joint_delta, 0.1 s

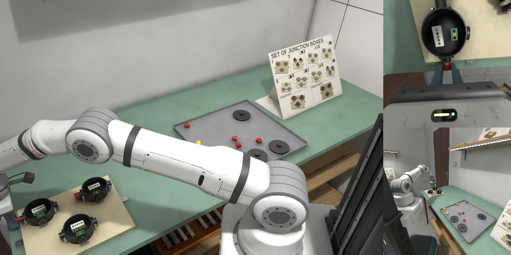R joints 4 70 50 0 59 -43, 788 -54 35, 1 0 -100, -63 78 -1, 20. Torso joints 545. Base. Camera 189 457 824, 9 -79 -60, -99 -12 0

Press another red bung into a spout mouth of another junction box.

R504490521498492498480 B500500500
